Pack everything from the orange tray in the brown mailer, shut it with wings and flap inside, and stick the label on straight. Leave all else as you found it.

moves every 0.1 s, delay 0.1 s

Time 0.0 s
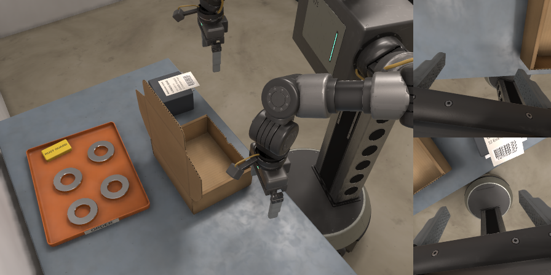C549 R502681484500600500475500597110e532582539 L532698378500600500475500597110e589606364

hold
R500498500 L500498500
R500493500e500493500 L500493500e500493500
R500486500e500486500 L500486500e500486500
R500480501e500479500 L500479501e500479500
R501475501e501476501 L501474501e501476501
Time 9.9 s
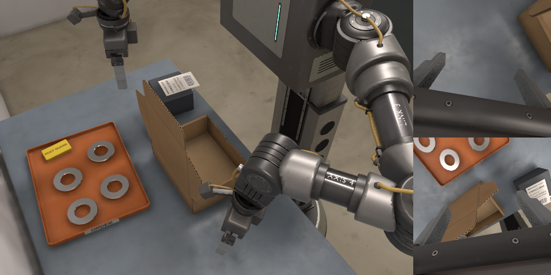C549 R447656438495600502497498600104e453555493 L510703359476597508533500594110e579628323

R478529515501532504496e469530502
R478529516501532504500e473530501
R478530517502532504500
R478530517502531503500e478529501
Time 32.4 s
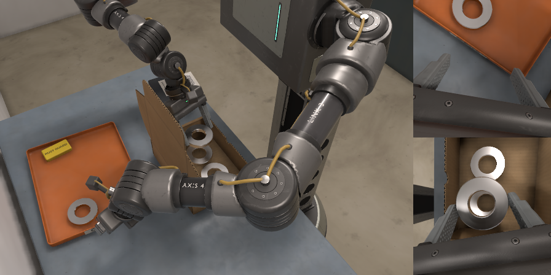C549 R493710435533588467429500430080e424643498 L437717377463588530562499579096e521641345

L455500521499483501500
L473500513499490501500
hold
hold
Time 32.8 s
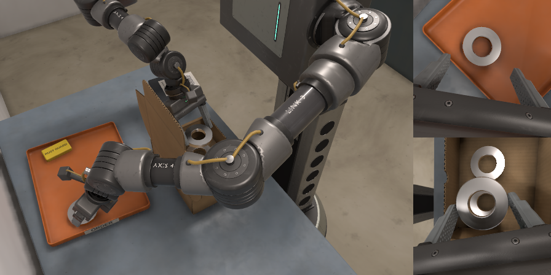C549 R492710435533588467429500430080e424643498 L424717382459588523549500587096e511642353

hold
hold
hold
hold
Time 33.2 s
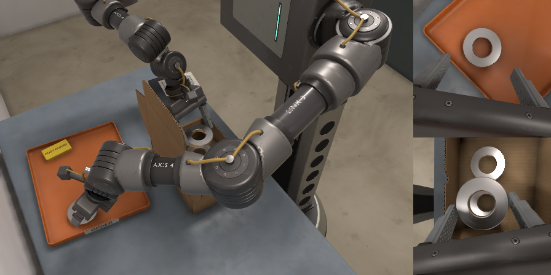C549 R493710435533588467429500430080e424643498 L424717382459588523549500587096e512642353

L500500501
L500500501
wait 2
R500515501 L492511504
R500531501e505523507 L484521508
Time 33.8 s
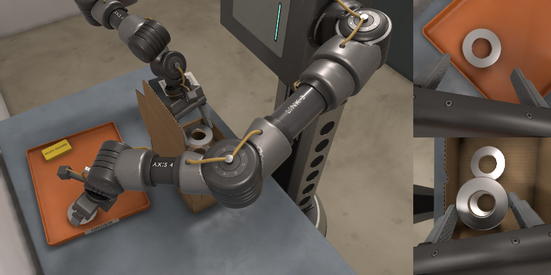C549 R493710434533588467429500430080e425644498 L424717383459588523549500587096e511643354

R499540501e507529508 L482527510
R498535500 L483524509
R499526501 L488522507
R501516501 L491518505500500500473
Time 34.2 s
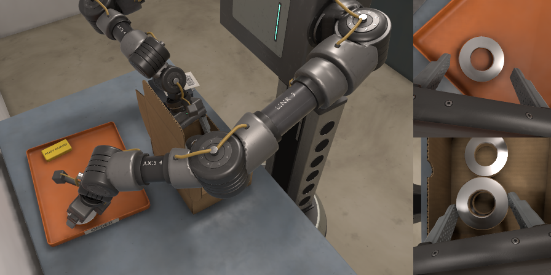C549 R492725434533588467429500430080e427655501 L417727386459588523549500587096e504648364

R501507500 L496510503
L498504502
hold
R500500500500500500510
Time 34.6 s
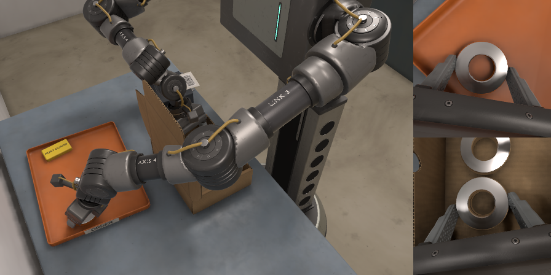C549 R493728435533588467429500430080e428656502 L416730387459588523549500587080e502649367

hold
hold
hold
hold
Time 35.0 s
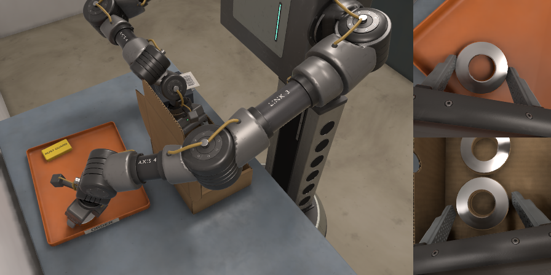C549 R493728435533588467429500430090e428656502 L416730387459588523549500587079e502649368

hold
R500497500 L500498500
R500482500 L502483499
R499465502 L506467497500502500500
R494455512502501502500 L522461490500507501500e521477463
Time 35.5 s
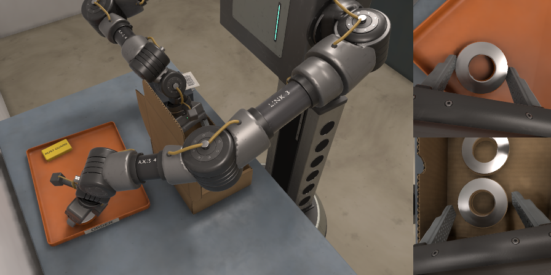C549 R492722435533588467429500430090e426652501 L416726387460589523549500587080e504646364

R487457525504502503500 L542470483500513501500
R478472541506503505500 L557483477500517500500
R471488551508504506500e486471531 L561492475501518500500
R464498555509505507500e487475537 L561497475501519500500
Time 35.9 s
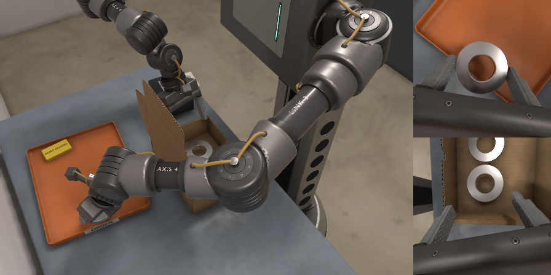C549 R485710448526592471426500432090e420639508 L435718379464588530565501576080e518641347

R459500552509505507500 L560498475501519500500
R452501543508505506500 L560497475500519500500
R445502531506504505500 L562496474500519500500
R439503513504503503500 L562497475500519500500
